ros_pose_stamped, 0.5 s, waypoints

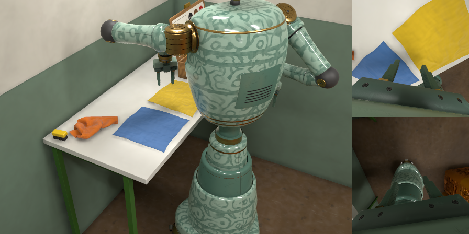R 105 -290 33, 0 0 -100, -77 -64 0, 64. L 349 155 143, 0 0 -100, -26 -97 0, 56. Base. Camera -1146 840 1075, 74 -36 -57, -45 -90 0
right_pose: {position: {x: 0.1050, y: -0.2903, z: 0.0326}, orientation: {x: 0.907, y: -0.422, z: 0.001, w: 0.001}}
right_gripper: {position: 0.0640}
left_pose: {position: {x: 0.3485, y: 0.1545, z: 0.1430}, orientation: {x: 0.992, y: -0.130, z: 0.002, w: 0.002}}
left_gripper: {position: 0.0561}
base: {forward: 0.0000, left: 0.0000, turn_left: 0.000}

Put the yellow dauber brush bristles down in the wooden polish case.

right_pose: {position: {x: 0.1060, y: -0.2909, z: 0.0323}, orientation: {x: 0.908, y: -0.420, z: 0.000, w: 0.000}}
left_pose: {position: {x: 0.3496, y: 0.1537, z: 0.1427}, orientation: {x: 0.991, y: -0.134, z: 0.001, w: 0.002}}
base: {forward: -0.0365, left: 0.0513, turn_left: 0.000}
